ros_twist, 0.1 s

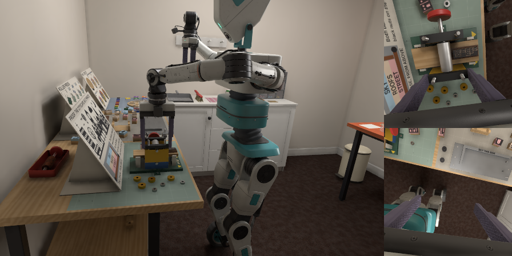R 262 -216 1196, 0 0 -100, 0 -100 0, 128. L 497 201 953, 0 0 -100, -100 7 0, 91. Base. Camera 655 1122 1327, -29 -91 -31, -96 29 5

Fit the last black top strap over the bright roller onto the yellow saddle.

right_twist: {linear: {x: 0.000, y: 0.000, z: 0.000}, angular: {x: 0.00, y: 0.00, z: 0.00}}
right_gripper: {position: 0.128}
left_twist: {linear: {x: 0.001, y: 0.000, z: -0.007}, angular: {x: 0.00, y: 0.00, z: 0.00}}
left_gripper: {position: 0.106}
cmd_vel: {linear: {x: 0.000, y: 0.000}, angular: {z: 0.00}}
